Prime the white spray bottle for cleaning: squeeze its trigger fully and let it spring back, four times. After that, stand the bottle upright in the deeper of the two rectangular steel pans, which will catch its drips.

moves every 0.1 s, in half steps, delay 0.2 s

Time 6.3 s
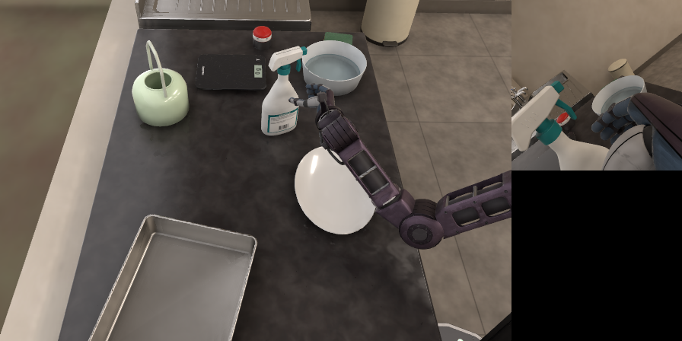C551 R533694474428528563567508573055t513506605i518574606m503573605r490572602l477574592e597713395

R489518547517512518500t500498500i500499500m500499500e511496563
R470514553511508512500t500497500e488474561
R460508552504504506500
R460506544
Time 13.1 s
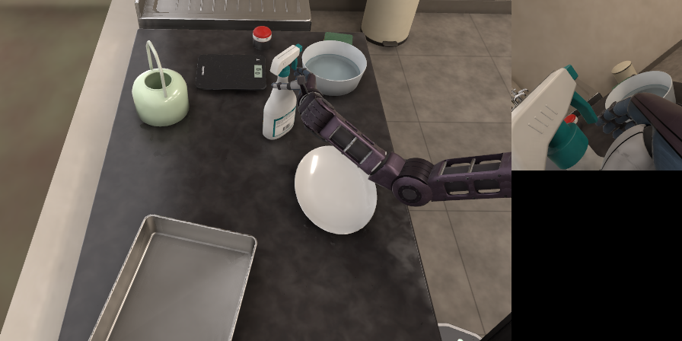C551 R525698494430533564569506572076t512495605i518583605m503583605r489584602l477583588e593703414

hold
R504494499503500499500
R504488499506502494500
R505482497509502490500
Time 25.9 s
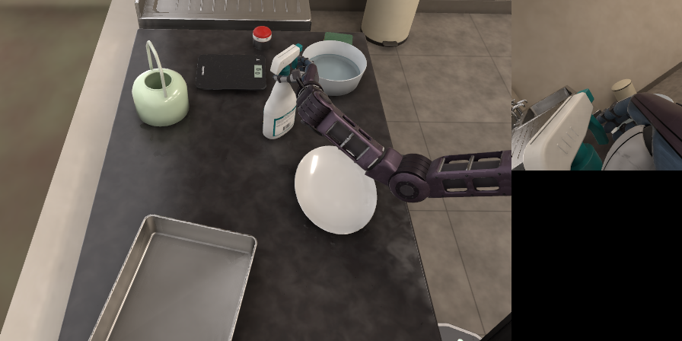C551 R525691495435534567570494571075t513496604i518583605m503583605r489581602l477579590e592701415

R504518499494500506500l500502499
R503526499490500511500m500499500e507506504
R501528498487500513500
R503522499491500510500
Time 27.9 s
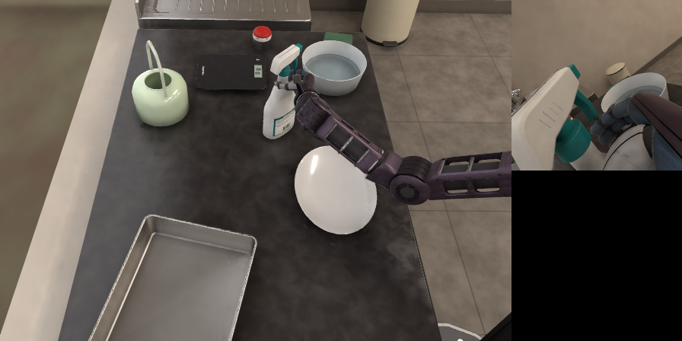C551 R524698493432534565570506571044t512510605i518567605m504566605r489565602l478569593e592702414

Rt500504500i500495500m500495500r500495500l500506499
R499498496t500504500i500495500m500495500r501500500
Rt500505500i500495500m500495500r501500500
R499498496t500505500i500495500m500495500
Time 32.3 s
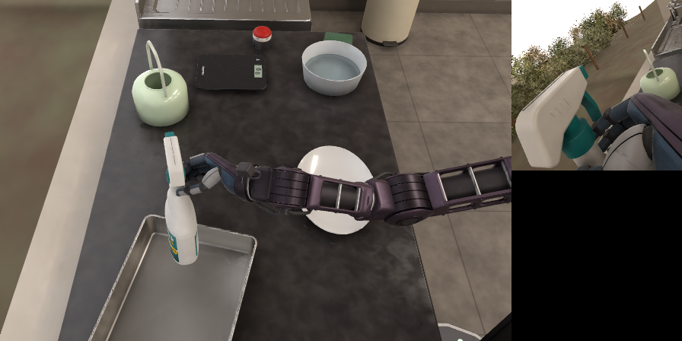C551 R467668375412534468467505594023t513521604i519556606m502557606r490558602l477572592e575676384

R502514494
hold
hold
hold
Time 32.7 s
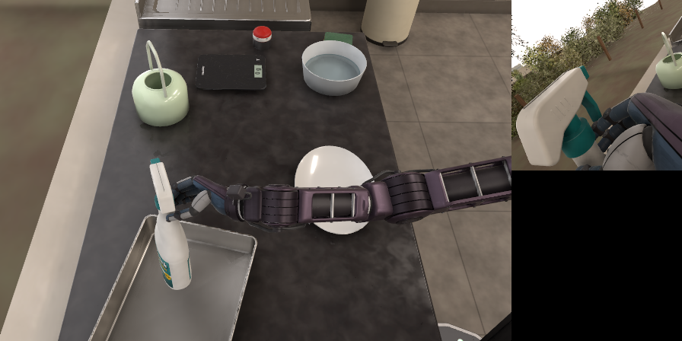C551 R466673373413535464464506593023t512521604i519556606m502557606r490558602l477572592e575677383

Ri497477490m502487495r500496499
hold
R505492497
R506490496499500502500t510537482i504479492
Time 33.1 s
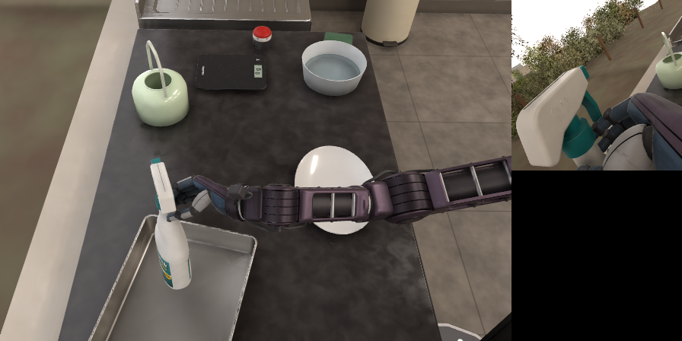C551 R466673373413535464464506593023t511521604i515556605m503557606r489557602l477572592e575677384

hold
hold
Ri502478491
hold
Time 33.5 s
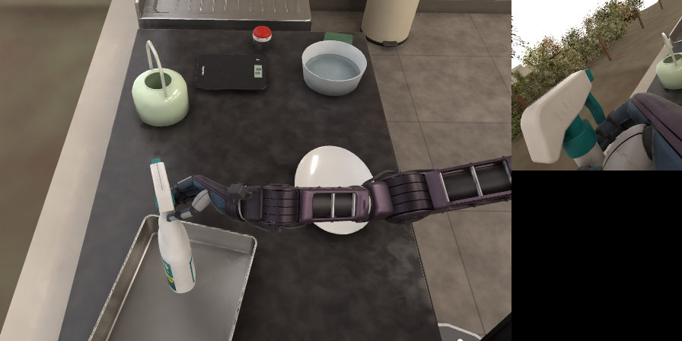C551 R466672373413534464464506593023t512521604i515556605m504556605r490556602l477572592e575677383

R507498498
R507512498502500501500
R504530499506500500500
R504548499509500499500
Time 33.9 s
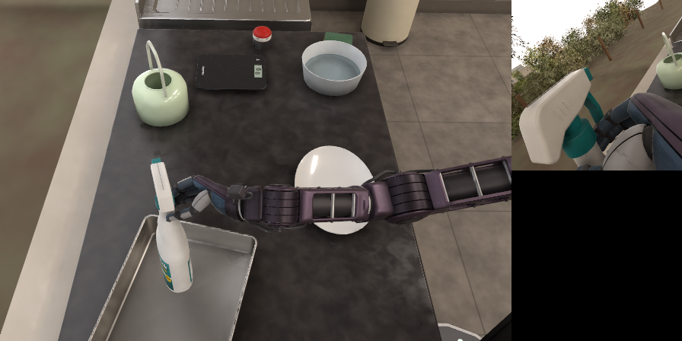C551 R466673373413534465464506593023t512521604i517556605m504556605r490556602l477572592e576678383

R505562497511500499500
R506566496513500500500
R506562496512500502500
R505546497
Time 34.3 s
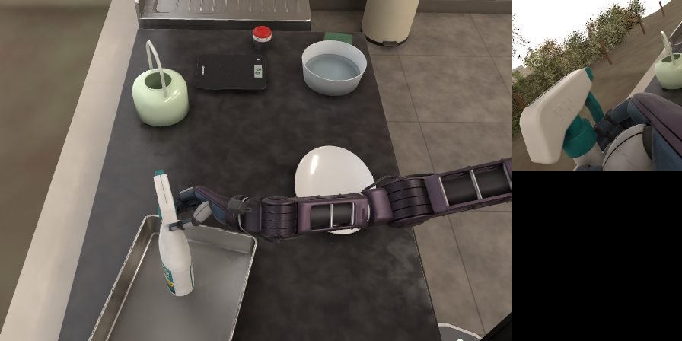C551 R466684373413537467464499593023t513521604i517556606m504556605r490556602l477572592e577682383

R505530497502500501500e499500502
R505516497e499496504
R506510500e497498503
Rt506537481i500477490m500488495r500499500e497498503
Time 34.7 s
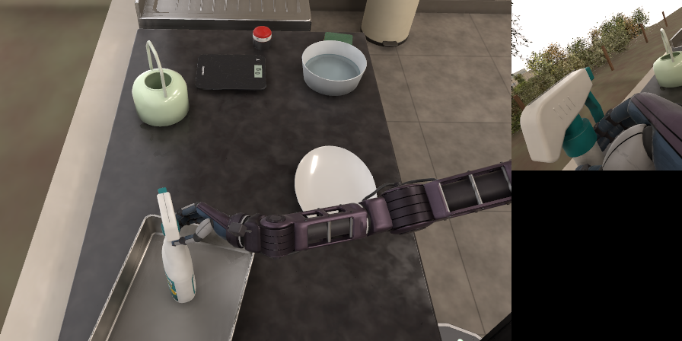C551 R466694373413538469464495593023t513521604i517556606m504556605r490555601l477572592e578683383

hold
hold
Ri493477490m499489496
R504496499
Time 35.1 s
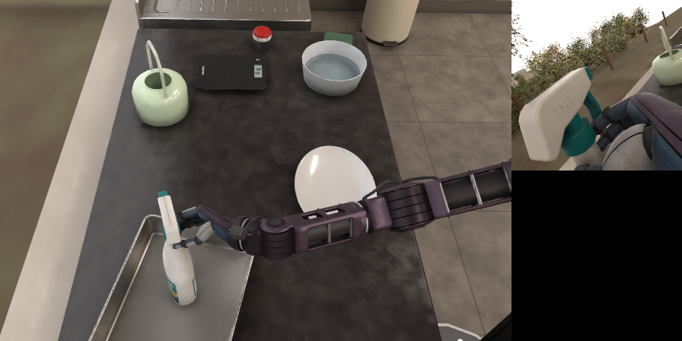C551 R466696373413538469464495593022t513520604i525554605m505556605r490556602l477572592e577683383

R504498499502500501500t503521494i494486495m500495498r500499500
Rt501500500i501500500m501500500r501500500
Rt501497500i503501500m501502500r500502500
Rt501496500i503504500m501504500r500505500l500502500
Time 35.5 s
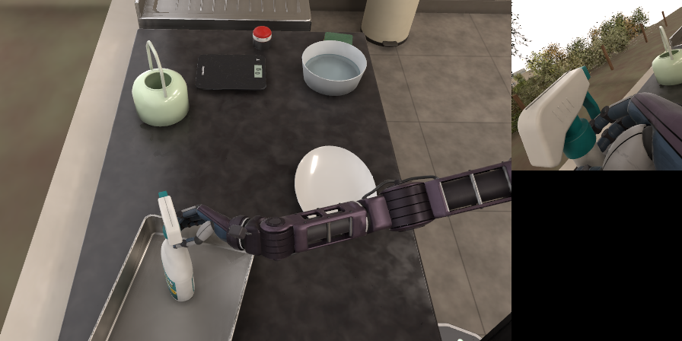C551 R466696373413538469464495593023t512520604i523555605m504556605r489556602l477572592e577683383

Rt500491500i501510500m500510500r500511500l500508498
Rt500489500i498516500m499513500r500511500l500510496
Rt500492500i495515499m499509500r500509500l500507497
Rt500497500i493508499l500502499
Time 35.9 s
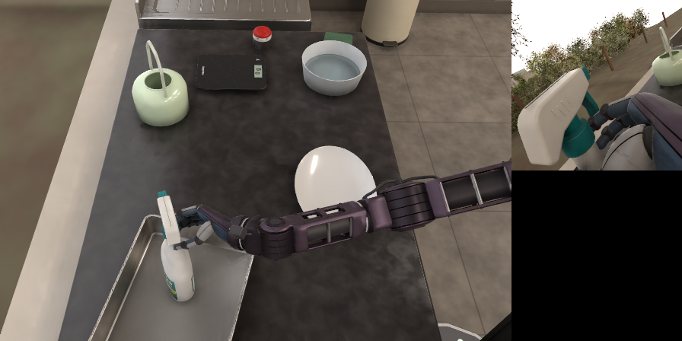C551 R466696373413538469464495593037t513513605i526562606m505563606r490563602l476577591e577683383

Ri494502500l500498501
Rt500501500i496499500l500495502
R506500500i496499500
R518502502i498498500m499500500
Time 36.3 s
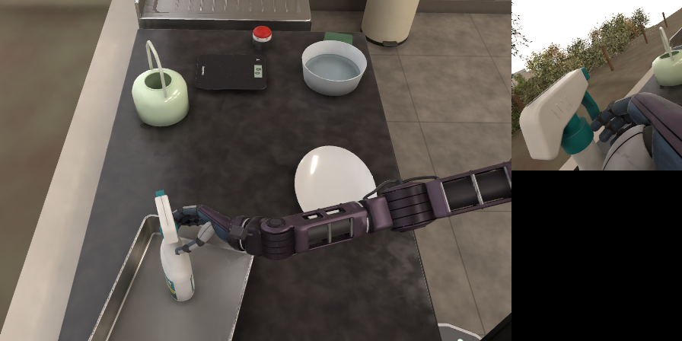C551 R466696373413538469464495593050t513508605i519572605m504569606r490570602l477577591e577683383

R537498510i500498500
R557488519
R574472526
R585456530
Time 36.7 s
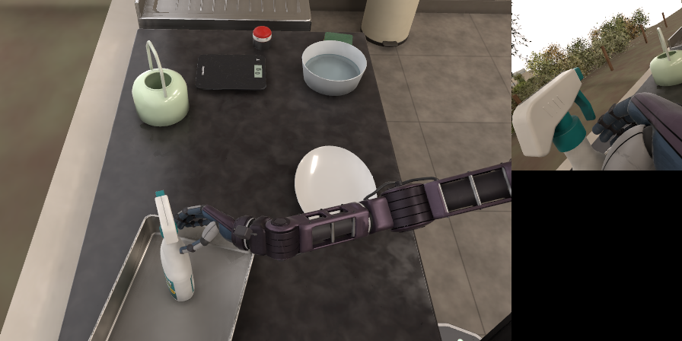C551 R471696374413539469464495593049t513509605i517570605m503569606r490570602l477574592e582693390

R582450527
R565458519
R541472511
R518486504
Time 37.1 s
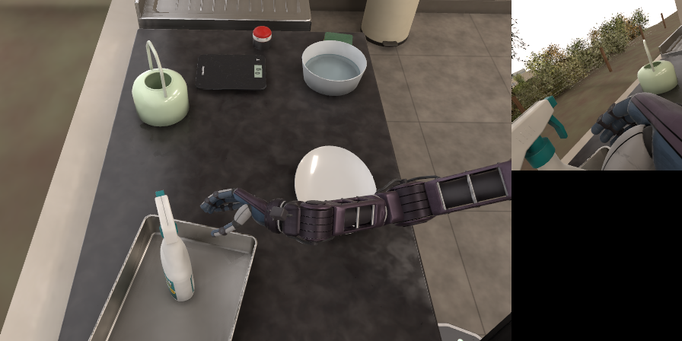C551 R487688380413538469464495593048t513509605i517570605m503569606r490570602l477574592e589703400

hold
hold
hold
hold
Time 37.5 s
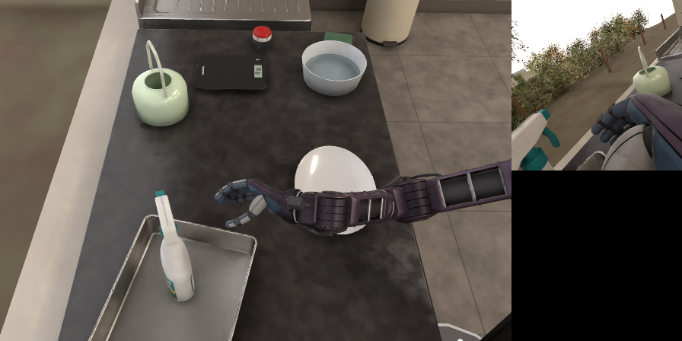C551 R490685381413538469464495593048t513509605i517570605m503569606r490570602l477574592e589703401

hold
R501500498
hold
hold
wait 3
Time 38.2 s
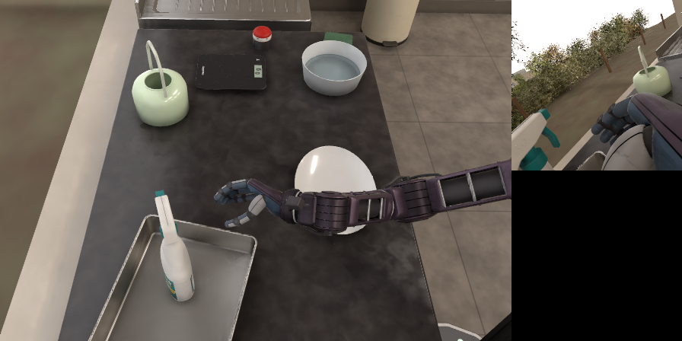C551 R490686381413538469464495593048t513509605i517570605m503569606r490570602l477574592e589703401

hold
hold
hold
hold
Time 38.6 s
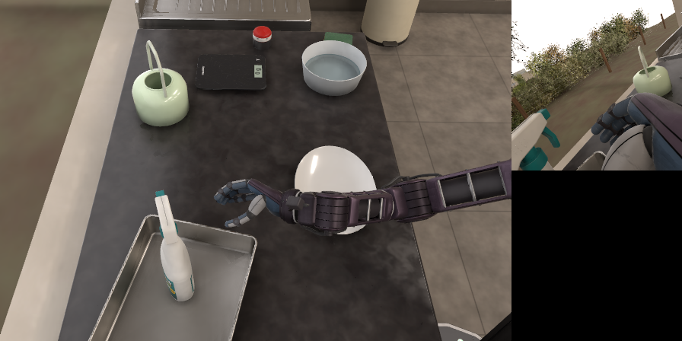C551 R490686381413538469464495593048t513509605i517570605m503569606r490570602l477574592e589703401

hold
hold
hold
hold
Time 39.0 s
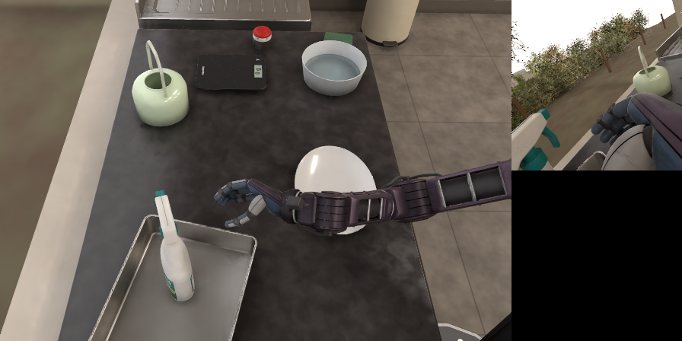C551 R490686381413538469464495593048t513509605i517570605m503569606r490570602l477574592e589703401

done
